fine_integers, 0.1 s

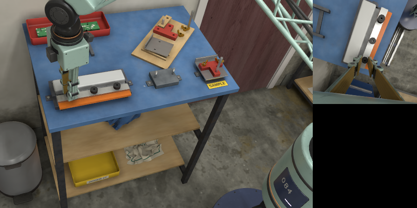R 754 -523 949, 0 0 -100, -21 98 0, 24. Camera 911 261 1869, -35 -54 -76, -91 37 15
75448,-52312,94905,-3237,31220,-16,2429

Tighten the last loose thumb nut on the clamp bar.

75456,-52339,94892,-2145,31314,-18,1396
